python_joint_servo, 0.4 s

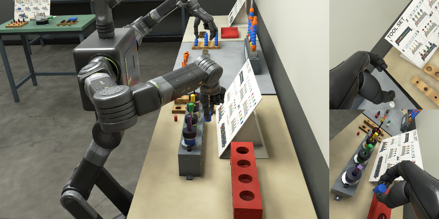R joints 109 65 -102 115 121 -62 -39, 370 -191 262, 0 -1 -100, 12 99 -1, 14, tips 15 29 125, 25 59 126, 6 59 125, -10 42 56, -22 42 51. L joints 143 100 -109 113 98 -87 -3, 332 449 342, 0 0 -100, -94 34 0, 57, tips 15 -11 124, 24 -83 126, 6 -83 125, -10 -40 66, -22 -40 59. Torso joints 379. Base. Camera 410 -1243 832, -16 87 -46, 99 14 -7
right.servo_j([1.901, 1.133, -1.777, 2.006, 2.115, -1.077, -0.686])
right.gripper.move(0.014)
right.move_thumb(0.015, 0.029, 0.125)
right.move_index(0.025, 0.059, 0.126)
right.move_middle(0.006, 0.059, 0.125)
right.move_ring(-0.010, 0.042, 0.056)
right.move_little(-0.022, 0.042, 0.051)
left.servo_j([2.488, 1.740, -1.896, 1.969, 1.713, -1.515, -0.051])
left.gripper.move(0.057)
left.move_thumb(0.015, -0.011, 0.124)
left.move_index(0.024, -0.083, 0.126)
left.move_middle(0.006, -0.083, 0.125)
left.move_ring(-0.010, -0.040, 0.066)
left.move_little(-0.022, -0.040, 0.059)
torso.move(0.379)
base.move(0.000, 0.000, 0.000)

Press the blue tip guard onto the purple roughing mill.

right.servo_j([1.976, 1.074, -1.732, 2.124, 2.254, -1.144, -0.743])
right.gripper.move(0.000)
right.move_thumb(0.017, 0.045, 0.120)
right.move_index(0.022, 0.050, 0.123)
right.move_middle(0.006, 0.053, 0.122)
right.move_ring(-0.011, 0.042, 0.057)
left.servo_j([2.489, 1.739, -1.895, 1.968, 1.713, -1.516, -0.050])
